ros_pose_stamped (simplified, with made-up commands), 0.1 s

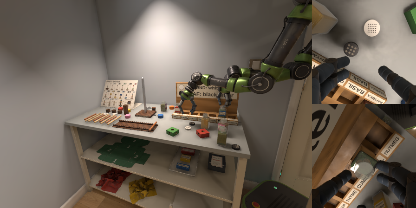R 443 187 126, -2 1 -100, -98 21 2, 40, tips 0 -29 145, 12 28 147, -12 28 147. L 538 435 102, 0 0 -100, 39 92 0, 46, tips 0 32 146, 12 -31 147, -12 -31 147. Base. Camera -193 1054 478, 84 -44 -31, -48 -88 -6
right_pose: {position: {x: 0.4432, y: 0.1867, z: 0.1264}, orientation: {x: 0.630, y: -0.776, z: -0.010, w: 0.003}}
right_gripper: {position: 0.0398}
right_thumb: {thumb_x: 0.0000, thumb_y: -0.0289, thumb_z: 0.1451}
right_index: {index_x: 0.0115, index_y: 0.0281, index_z: 0.1470}
right_middle: {middle_x: -0.0115, middle_y: 0.0279, middle_z: 0.1470}
left_pose: {position: {x: 0.5384, y: 0.4351, z: 0.1023}, orientation: {x: 0.199, y: 0.980, z: 0.001, w: 0.000}}
left_gripper: {position: 0.0463}
left_thumb: {thumb_x: 0.0000, thumb_y: 0.0322, thumb_z: 0.1456}
left_index: {index_x: 0.0115, index_y: -0.0311, index_z: 0.1467}
left_middle: {middle_x: -0.0115, middle_y: -0.0312, middle_z: 0.1466}
base: {forward: 0.0000, left: 0.0000, turn_left: 0.000}

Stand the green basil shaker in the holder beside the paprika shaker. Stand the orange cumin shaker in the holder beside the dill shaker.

right_pose: {position: {x: 0.4159, y: 0.1718, z: 0.1403}, orientation: {x: 0.630, y: -0.776, z: -0.006, w: 0.004}}
right_gripper: {position: 0.0449}
right_thumb: {thumb_x: 0.0000, thumb_y: -0.0318, thumb_z: 0.1461}
right_index: {index_x: 0.0115, index_y: 0.0310, index_z: 0.1470}
right_middle: {middle_x: -0.0115, middle_y: 0.0312, middle_z: 0.1470}
left_pose: {position: {x: 0.5384, y: 0.4351, z: 0.1025}, orientation: {x: 0.198, y: 0.980, z: 0.001, w: 0.000}}
left_gripper: {position: 0.0467}
left_thumb: {thumb_x: 0.0000, thumb_y: 0.0325, thumb_z: 0.1456}
left_index: {index_x: 0.0115, index_y: -0.0313, index_z: 0.1467}
left_middle: {middle_x: -0.0115, middle_y: -0.0314, middle_z: 0.1465}
base: {forward: -0.0002, left: 0.0000, turn_left: 0.000}
